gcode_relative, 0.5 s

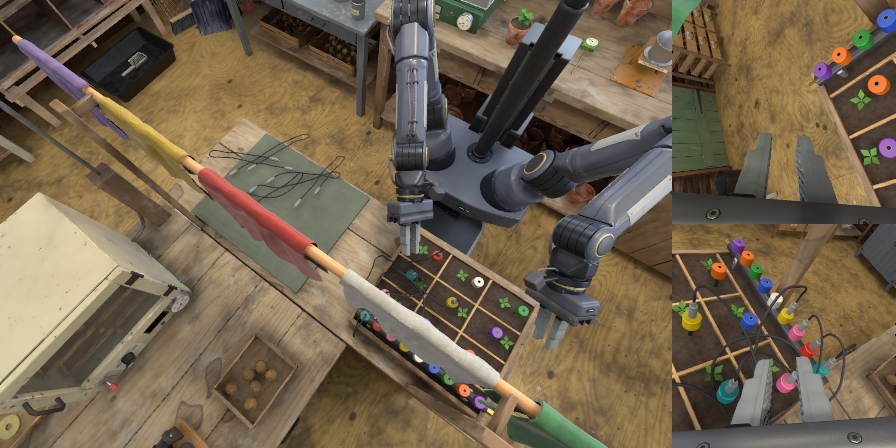R 510 -5 264, 67 51 -54, 74 -47 48, 20. L 533 317 315, 65 36 -67, -37 -61 -69, 20. Base. Camera 785 18 1018, -28 -26 -92, -59 80 -5

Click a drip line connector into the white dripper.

T1 G91 G1 X21.4 Y-115.7 Z3.4 A-30.6 B-12.6 C12.7 S19.7
T2 G91 G1 X0.1 Y-0.3 Z0.3
